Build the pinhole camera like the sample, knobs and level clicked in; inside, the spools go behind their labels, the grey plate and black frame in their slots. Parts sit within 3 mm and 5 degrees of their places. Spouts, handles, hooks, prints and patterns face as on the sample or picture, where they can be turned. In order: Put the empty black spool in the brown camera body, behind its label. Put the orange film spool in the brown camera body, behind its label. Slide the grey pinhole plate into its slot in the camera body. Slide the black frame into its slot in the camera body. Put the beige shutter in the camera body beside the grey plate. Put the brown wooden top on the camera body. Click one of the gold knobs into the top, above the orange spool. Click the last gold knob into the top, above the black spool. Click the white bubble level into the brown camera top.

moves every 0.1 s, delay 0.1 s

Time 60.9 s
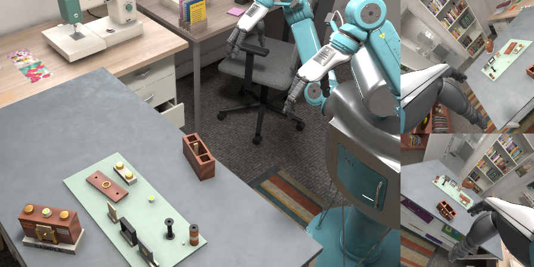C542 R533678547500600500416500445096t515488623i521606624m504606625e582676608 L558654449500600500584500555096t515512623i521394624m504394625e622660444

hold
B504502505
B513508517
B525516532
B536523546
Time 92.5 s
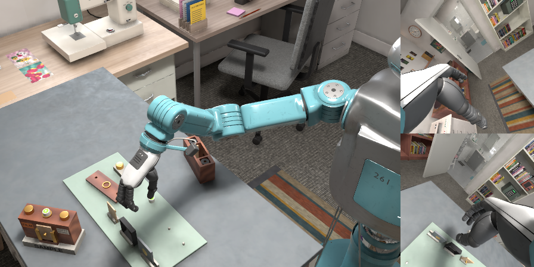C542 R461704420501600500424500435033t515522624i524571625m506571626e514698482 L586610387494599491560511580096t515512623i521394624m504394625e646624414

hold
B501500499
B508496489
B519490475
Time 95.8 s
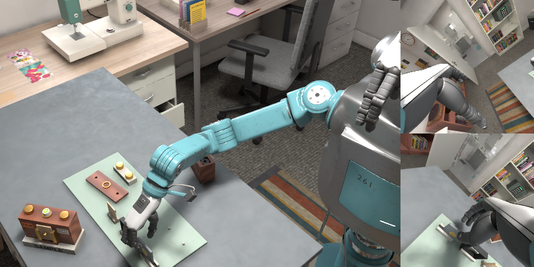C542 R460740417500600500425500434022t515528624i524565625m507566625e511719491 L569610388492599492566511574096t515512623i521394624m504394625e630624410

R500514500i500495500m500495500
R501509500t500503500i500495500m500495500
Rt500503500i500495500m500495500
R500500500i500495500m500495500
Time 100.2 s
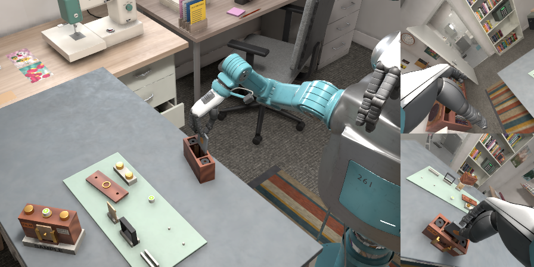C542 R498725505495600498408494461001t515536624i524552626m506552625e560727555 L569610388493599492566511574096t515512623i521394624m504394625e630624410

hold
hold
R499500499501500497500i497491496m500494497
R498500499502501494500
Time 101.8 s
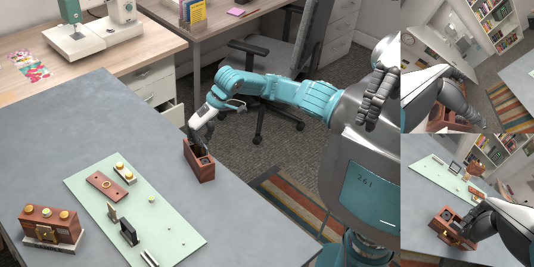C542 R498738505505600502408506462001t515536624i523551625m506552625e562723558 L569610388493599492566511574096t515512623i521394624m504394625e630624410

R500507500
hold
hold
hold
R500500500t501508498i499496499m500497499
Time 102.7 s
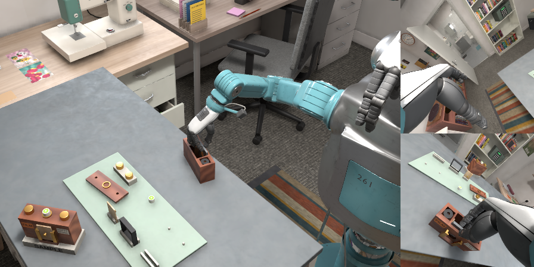C542 R498740505505600502408505462005t514534624i523553626m506554626e564724558 L569610388493599492566511574096t515512623i521394624m504394625e630624411

R500496500t500498500i500503500m500503500
R500490499500499500500t500492500i500513500m500511500
R497486496t501487500i500519500m500515500
R488487484500498500500t501489500i500515499m500514500
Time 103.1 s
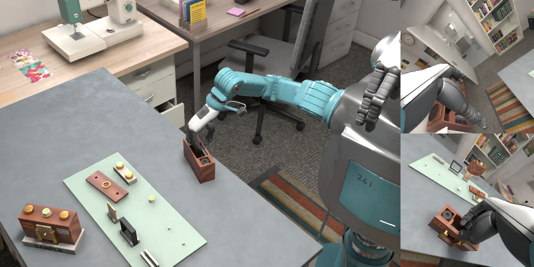C542 R497736504505600502408505461021t514527624i523564626m506563625e561723558 L569610388493599492566511574096t515512623i521394624m504394625e630624411

R479490470500496500500t501495500
R472495462500495501500
R470499459499495501500
R470500458499495501500e460472488
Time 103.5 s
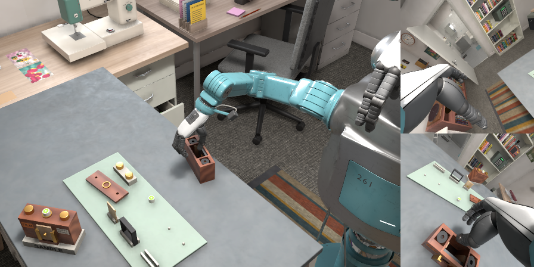C542 R487734490505600502411505456034t515522624i523571625m506571625e544714554 L569610388493599492566511574096t515512623i521394624m504394625e630624411

R470501458499495501500e462468486
R470501458499495502500e464466483 Le500500499
R470502458499495502500
R470502458499495501500
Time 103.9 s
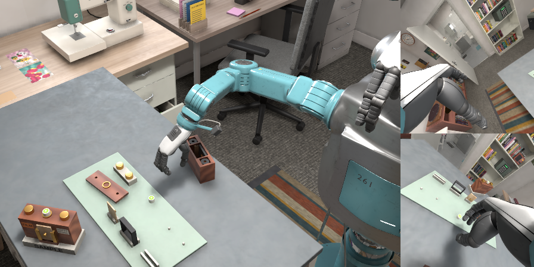C542 R474734472503600502414504449034t515522624i523571625m506571625e528699547 L569610388493599492566511574096t515512623i521394624m504394625e630624410

R470501459498495501500
R470501458498495502500
R470502458499495502500e475460461
R470502458499495501500
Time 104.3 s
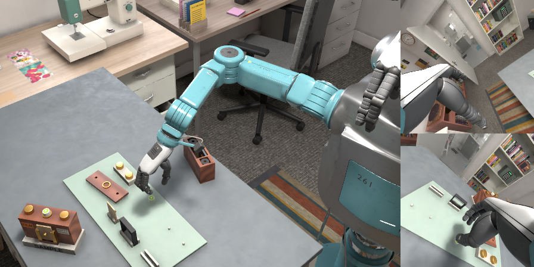C542 R462735454501600501418502443034t515522624i523571625m506571625e516681532 L569610388493599492566511574096t515512623i521394624m504394625e630624411

R470502458498494501500
R470503459498495502500
R473504462498496502500
R480505472499497501500
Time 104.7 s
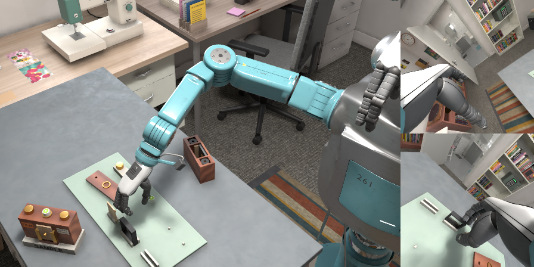C542 R450736437500600500422500437034t515522624i523571625m506571625e509672511 L569610388493599492566511574096t515512623i521394624m504394625e630624411

R487506483499498501500
R493504492
hold
hold
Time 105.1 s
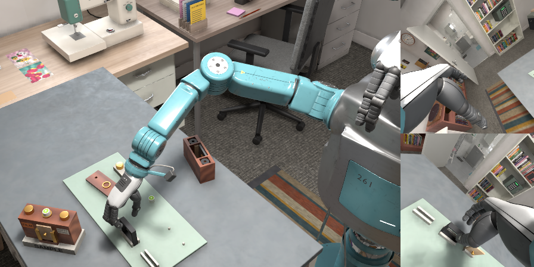C542 R447737432500600499423499436034t515522624i523571625m506571625e507673505 L569610388493599492566511574096t515512623i521394624m504394625e630624411

R500501500500500500500
hold
hold
R500506501t500505500i500497500m500495500
R500512501
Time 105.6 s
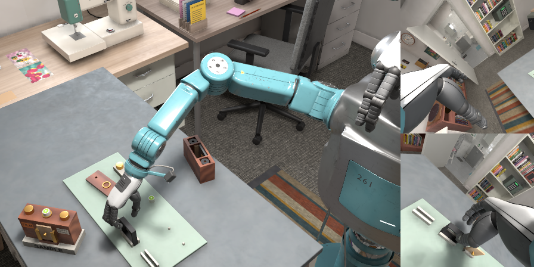C542 R447738432500600499423499436034t515522624i523571625m506571625e507673505 L569610388493599492566511574096t515512623i521394624m504394625e630624411

R500516501m500495500
R500515500t500504500i500497501m500495500
R500509500t500503500i500497500m500495500
Rt500503500i500496500m500495500
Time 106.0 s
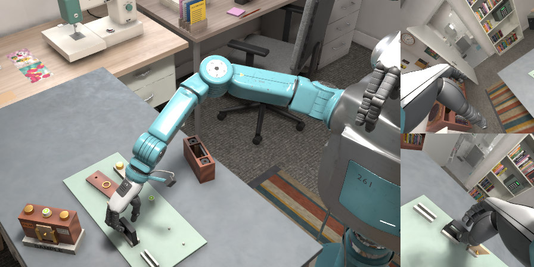C542 R447744432500600499423499436024t515528624i523568625m506565625e507675504 L569610388493599492566511574096t515512623i521394624m504394625e630624411

Rt500503500i500495500m500495500
Rt500503500m500495500
Rt500503500i500496500m500495500
Rt499504500i500495500m500495500
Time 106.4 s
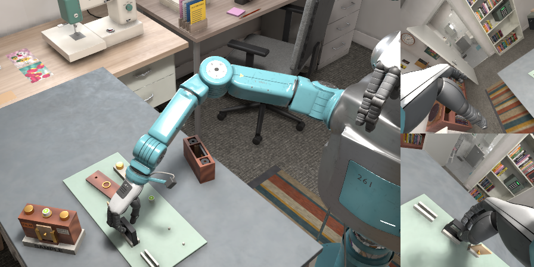C542 R447744432500600499423499436015t516531624i523563625m506559626e507675504 L569610388493599492566511574096t515512623i521394624m504394625e630624411

Rt499499500i500495500m500500499
Ri500495500m500500499
Ri500495500
Ri500494500
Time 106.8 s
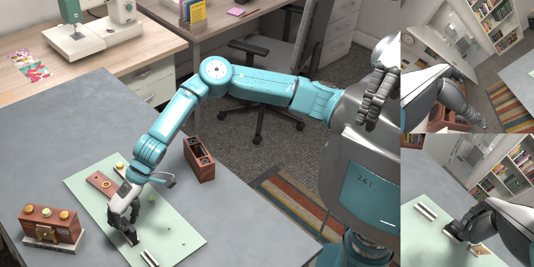C542 R447744432500600499423499436013t515530624i524558626m506558625e507675504 L569610388493599492566511574096t515512623i521394624m504394625e630624411

Rt500504499i500499499m500499499
Rt501511497i499497498m500496498
Rt502517495i499495497m500494497
Rt502517495i499493497m500494497
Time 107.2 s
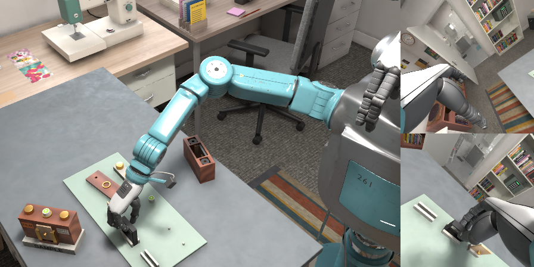C542 R447744432500600499423499436010t515531624i524557625m506557624e507675504 L569610388493599492566511574096t515512623i521394624m504394625e630624411

Rt501515496
Rt501514496i498492497
R500501500m499494498
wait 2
R500493500
R501484502
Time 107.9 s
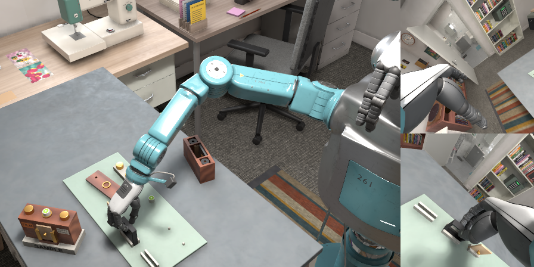C542 R447744432500600499423499436009t515533624i524557625m506557625e507674504 L569610388493599492566511574096t515512623i521394624m504394625e630624411

R508476512500501500500t501509497
R516474524500503500500t501504499i500498500
R523478536499505501500t500493503i501503502m501503503
R522487533499504501500t500496503i501500502m501500503
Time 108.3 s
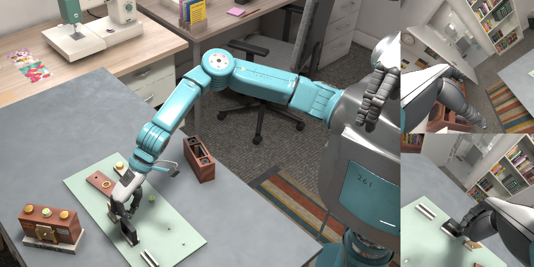C542 R451734439499600499421499438000t516542622i523552624m506552623e510672518 L569610388493599492566511574096t515512623i521394624m504394625e630624411

R512496518500502500500t499498502i501498501
Rt500502501m500497500
Rt500504501
Rt500504500
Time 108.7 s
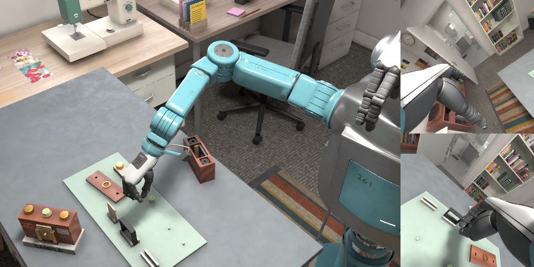C542 R455732446498600499420498441000t515539624i524551625m507551625e512674524 L569610388493599492566511574096t515512623i521394624m504394625e630624411

Rt500504498i499498499m500497499
Rt501510496i498495498m499495498
Rt501512495i498494498m499493497
Rt500504499i499498499m500498499
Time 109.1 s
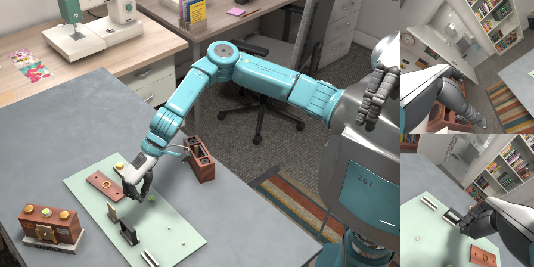C542 R455732446499600499420498441000t515542624i524550625m506550625e512674524 L569610388493599492566511574096t515512623i521394624m504394625e630624411

Rt500502500i500499500
hold
hold
R496502494500499500500m500499500
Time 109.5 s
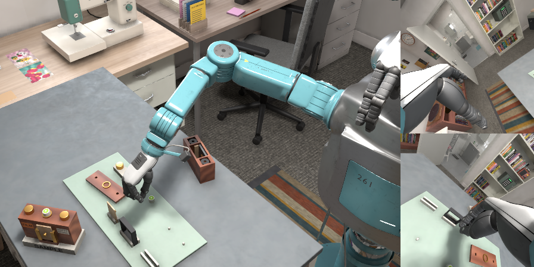C542 R455732446499600499420498441000t515541624i524550626m507550625e512674524 L569610388493599492566511574096t515512623i521394624m504394625e630624411

R491504486500498500500t500496500i501506501m500506501
R484507476500497500500t500487500i501514501m501515501
R480510469500496500500t500482500i501519500m500518500
R483511474500496500500i500516500m500516500
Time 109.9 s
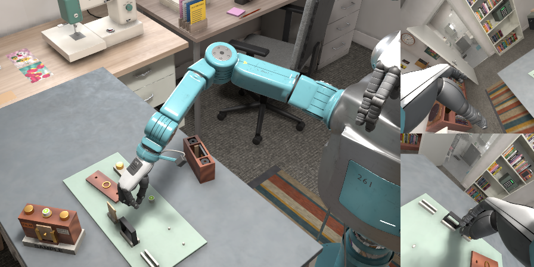C542 R451734439499600499422499438008t515535625i525558626m507559626e509671512 L569610388493599492566511574096t515512623i521394624m504394625e630624411

R489510483t500491500i499510499
R494507493
hold
hold
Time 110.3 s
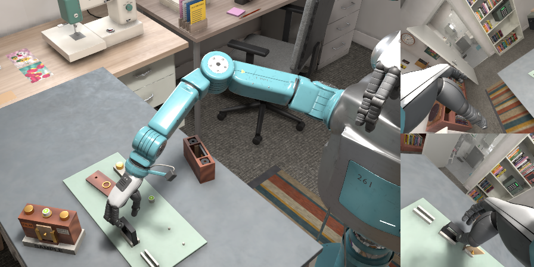C542 R447738433499600499423499436033t515523625i524571625m507571626e507672505 L569610388493599492566511574096t515512623i521394624m504394625e630624411

hold
hold
R500506500t500507500i500495500m499494500
R500512500
R500516500i500495500m500494500
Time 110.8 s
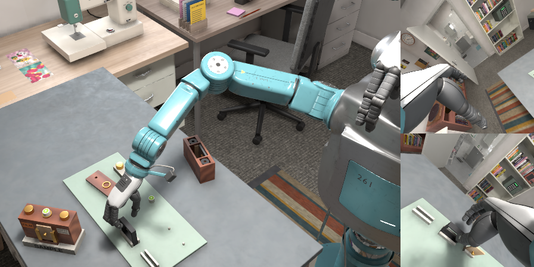C542 R447740433499600499423499436029t515525625i524569625m506569626e507673505 L569610388493599492566511574096t515512623i521394624m504394625e630624411

R500514500t500505500i500495500m500494500
R500509500t500505500i500495500m500494500
Ri500495500m500494500
R500500500t500505500i500495500m500494500
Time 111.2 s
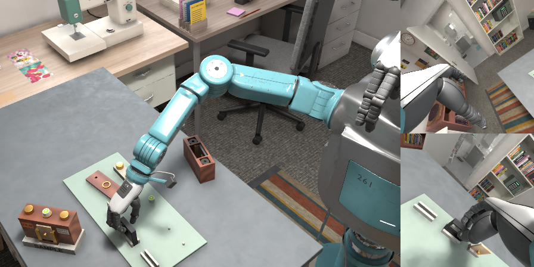C542 R447744433499600499423499436015t515532625i524563625m506561626e507674504 L569610388493599492566511574096t515512623i521394624m504394625e630624411

Rt500503500i500495500
Rt500500499i500495500m500499499
Rt500505498i500498499m500496498
Rt501514496i499496498m500493497
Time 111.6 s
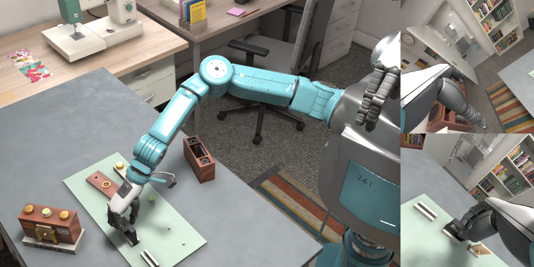C542 R447744433499600499423499436012t515532625i524558626m506559626e507674504 L569610388493599492566511574096t515512623i521394624m504394625e630624411

Rt502521493i498494497m499490496
Rt502523492i498492497m499489495
Rt502521493i498491497
hold
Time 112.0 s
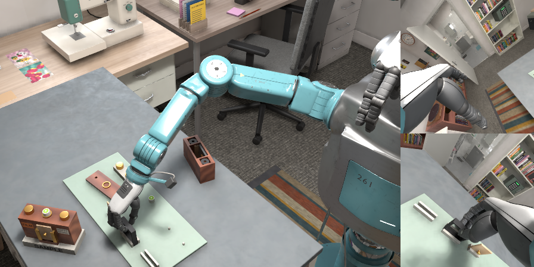C542 R447744433499600499423499436009t515535624i523559625m506558626e507674504 L569610388493599492566511574096t515512623i521394624m504394625e630624411

hold
hold
R500492500
R501484502
R508476512500502500500
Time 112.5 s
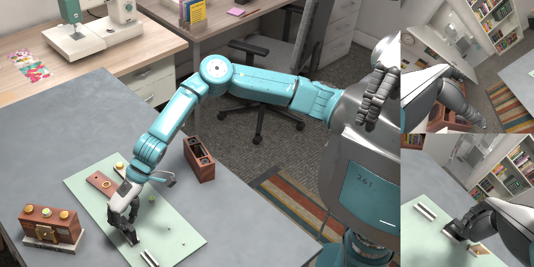C542 R447741433499600499423498436009t515535625i523559625m507558626e507673505 L569610388493599492566511574096t515512623i521394624m504394625e630624411

R516474525500504500500
R523478535500505500500
R528486542500505500500
R530490544500505500500
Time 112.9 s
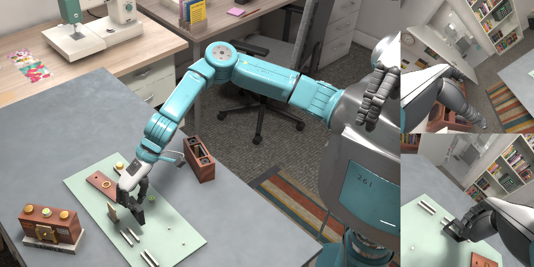C542 R455732446498600498419498441009t515535625i523559625m507558626e512673524 L569610388493599492567511574096t515512623i521394624m504394625e630624411

R530492544500505500500
R530492544500505500500
R530492545500505500500e529559535
R530492545500505500500e531555527
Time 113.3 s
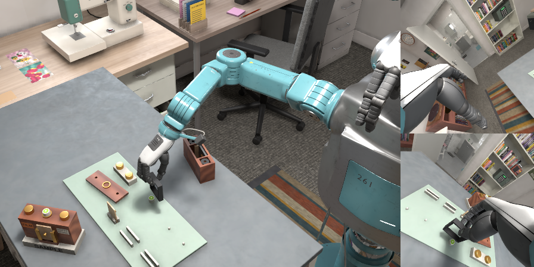C542 R468728465497600497415496447009t515535625i523559625m507558626e523695543 L569610388493599492566511574096t515512623i521394624m504394625e630624411

R530492546501506500500e533549521
R530492546501506500500e533543516
R530492546501505500500e534537513
R530493546501505500500e534532511 Le500500503
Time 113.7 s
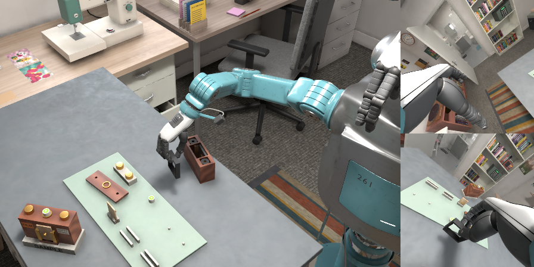C542 R480725484495600497411494454009t515535625i523559625m507558626e537714550 L569610388493599492567511574096t515512623i521394624m504394625e630624410

R530494545501505500500e534528508
R526499540500505500500e533524506 Le500500503
R521504533
R513506521501502499500
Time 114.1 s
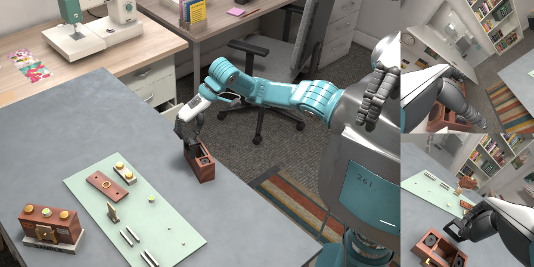C542 R491724500494600496409493460009t515535625i523559625m507558626e551725553 L569610388493599492566511574096t515512623i521394624m504394625e630624411

R506506510
hold
R500502500
hold
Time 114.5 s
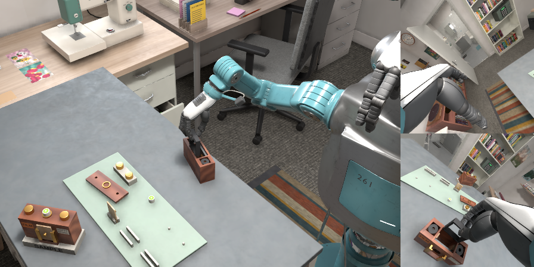C542 R492726503495600497408494461009t515535625i523559625m507558626e554727553 L569610388493599492566511574096t515512623i521394624m504394625e630624411

R500500500
hold
R500500500501499499500
R500501500501497498500t501520493
R500503500501496497500
R500505501
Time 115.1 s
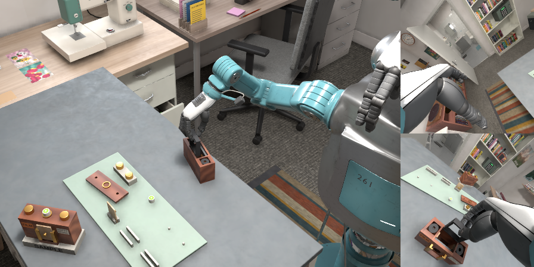C542 R492726503497600498409496458009t515535625i523559625m507558626e553726553 L569610388493599492566511574096t515512623i521394624m504394625e630624411

R500507500
R500510500
R500512500
R500515500
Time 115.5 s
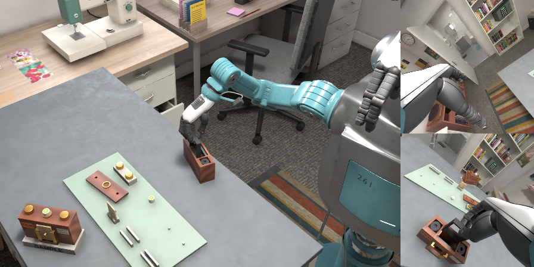C542 R492730503498600499410498457009t515535625i523559625m507558626e555727553 L569610388493599492566511574096t515512623i521394624m504394625e630624411

R500516500
R501517500
R500515500
R500514500
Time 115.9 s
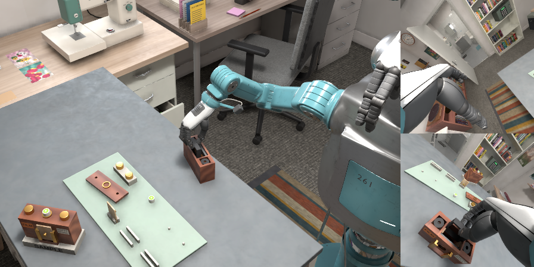C542 R492736503498600499410498457009t515535625i523559625m507558626e560730553 L569610388493599492566511574096t515512623i521394624m504394625e630624411

R500510500
R500505500
hold
hold
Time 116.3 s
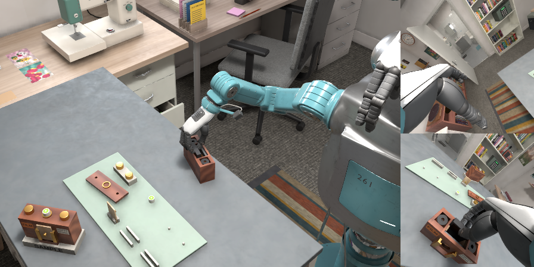C542 R492740503498600499410498457009t515535625i523559625m507558626e561732553 L569610388493599492566511574096t515512623i521394624m504394625e630624411

Rt500515495i499493498m499491496
R500500500t500505499i500498500m500497499
R500501500t500499500i500501500m500501500
Rt500499500i500501500
Rt500499500i500502500m500502500
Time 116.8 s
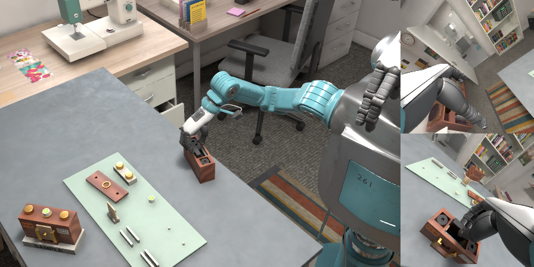C542 R492740503498600499410498457012t515533625i524560626m507559626e561732552 L569610388493599492566511574096t515512623i521394624m504394625e630624411

Rt500498500i500503500m500502500
Rt500495499i500506499m500507499
Rt500494499
Rt500496500i500503500
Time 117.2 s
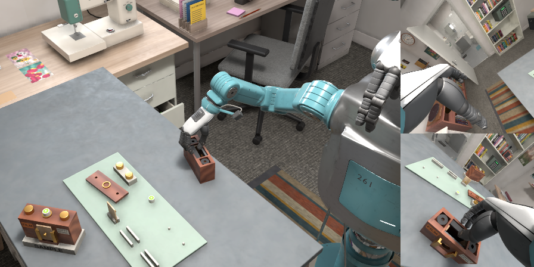C542 R492740503498600499410498457019t515530625i524564625m507564626e561732552 L569610388493599492566511574096t515512623i521394624m504394625e630624411

Rm500501500
hold
Rt500501500
hold
R500499500
R500496500
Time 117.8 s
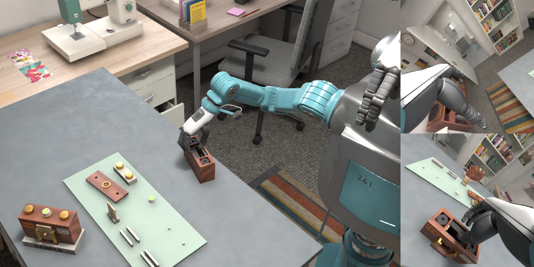C542 R492740503498600499410498457024t515527625i524566625m507566626e561732553 L569610388493599492566511574096t515512623i521394624m504394625e630624411

R499490499
R496486497500499500500
R484487486500497500500
R471491475500496500500
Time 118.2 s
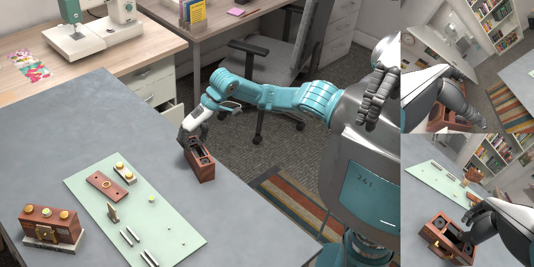C542 R489735501498600499411498455024t515527625i524566625m507566626e555729552 L569610388493599492566511574096t515512623i521394624m504394625e630624411

R463496468501496500500
R461499465500496500500
R461501465500495501500e462470491
R461502465499495501500e464466490
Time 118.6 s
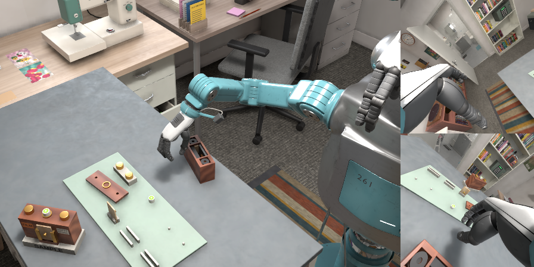C542 R474734486499600500414499450024t515528625i524566625m507566626e538717549 L569610388493599492566511574096t515512623i521394624m504394625e630624411

R461502464499495500500
R461502464499495500500
R461503465500495501500
R461503466500495501500
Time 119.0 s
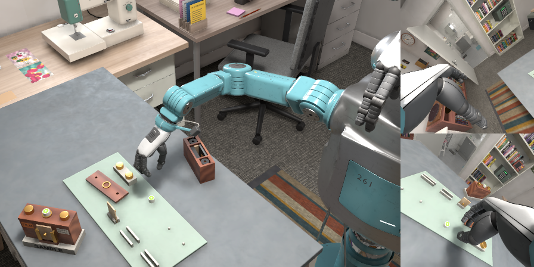C542 R458735471499600500418499443023t515528625i524566625m507566626e523696542 L569610388493599492566511574096t515512623i521394624m504394625e630624411

R460502468499495501500e472421458
R459502468499496501500e474443446
R460504465499496501500
R463505466499496501500
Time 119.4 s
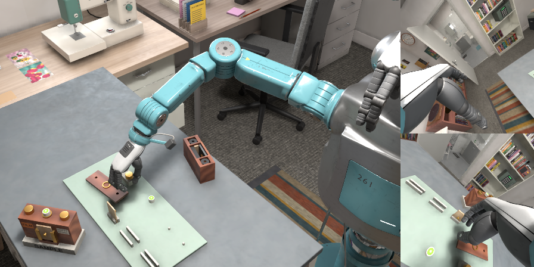C542 R441736457499600500421499438023t515528625i524566625m507566626e512671521 L569610388493599492566511574096t515512623i521394624m504394625e630624411

R473507474499497501500
R484507484499498501500
R492505493
hold
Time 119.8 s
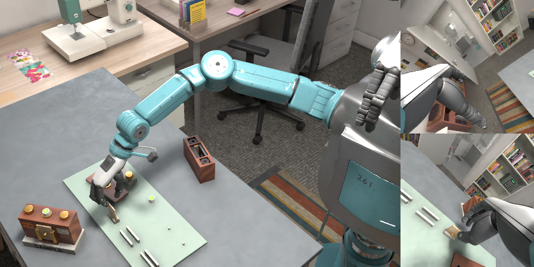C542 R433738449498600499423498436023t515528625i524566625m507566626e508673508 L569610388493599492566511574096t515512623i521394624m504394625e630624411

hold
R500500500
hold
R500503500t500506500i500495500m500494500
R500510500500500499500
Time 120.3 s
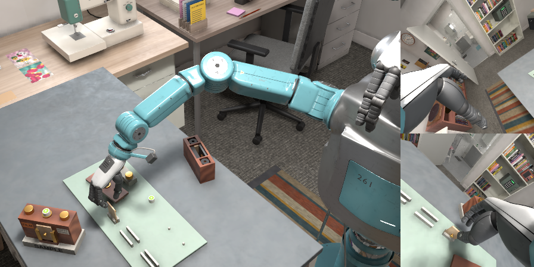C542 R433739449498600499423498436022t515528625i524565626m507565626e508673508 L569610388493599492566511574096t515512623i521394624m504394625e630624411

R499515500i500494500m500494500
R499516500t500505500i500494500m500494500
R500512500t500505500i500494500m500494500
Rt500505500i500494500m500494500
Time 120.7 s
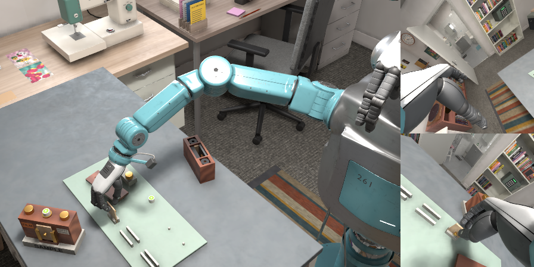C542 R433745449499600499423499436007t515535625i524558626m507557626e507676507 L569610388493599492566511574096t515512623i521394624m504394625e630624411

Rt500505500i500494500m500494500
R500500500t500505500i500494500m500495500
Rt500504499i500498499m500498499
Rt501510496i499496498m499496497
